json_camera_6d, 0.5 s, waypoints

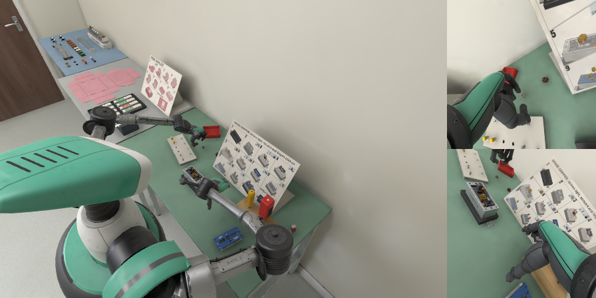R -38 206 1081, 1 71 70, 37 -66 66, 96, tips 15 -12 123, 21 106 124, 4 106 125, -13 107 122, -28 104 102. L -132 -32 1368, 3 73 68, -64 54 -55, 16, tips 17 -25 106, 17 -69 107, 6 -43 74, -10 -40 65, -21 -39 59. Base. Camera 1036, -1 -72 -70
{"right": {"position": [-0.038, 0.206, 1.081], "rotation": [-0.931, -0.249, 0.268, 0.366, -0.656, 0.661], "gripper": 0.096, "thumb": [0.015, -0.012, 0.123], "index": [0.021, 0.106, 0.124], "middle": [0.004, 0.106, 0.125], "ring": [-0.013, 0.107, 0.122], "little": [-0.028, 0.104, 0.102]}, "left": {"position": [-0.132, -0.032, 1.368], "rotation": [0.768, 0.415, -0.487, -0.639, 0.537, -0.550], "gripper": 0.016, "thumb": [0.017, -0.025, 0.106], "index": [0.017, -0.069, 0.107], "middle": [0.006, -0.043, 0.074], "ring": [-0.010, -0.040, 0.065], "little": [-0.021, -0.039, 0.059]}, "base": [0.000, 0.000, 0.000]}

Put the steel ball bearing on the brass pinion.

{"right": {"position": [-0.038, 0.206, 1.082], "rotation": [-0.931, -0.250, 0.267, 0.366, -0.655, 0.661], "gripper": 0.096, "thumb": [0.015, -0.012, 0.123], "index": [0.021, 0.106, 0.124], "middle": [0.004, 0.106, 0.125], "ring": [-0.013, 0.107, 0.122], "little": [-0.028, 0.104, 0.102]}, "left": {"position": [-0.124, -0.029, 1.478], "rotation": [0.820, 0.395, -0.415, -0.573, 0.578, -0.582], "gripper": 0.016, "thumb": [0.017, -0.025, 0.106], "index": [0.017, -0.069, 0.107], "middle": [0.006, -0.043, 0.074], "ring": [-0.010, -0.040, 0.066], "little": [-0.021, -0.039, 0.059]}, "base": [0.000, 0.000, 0.000]}
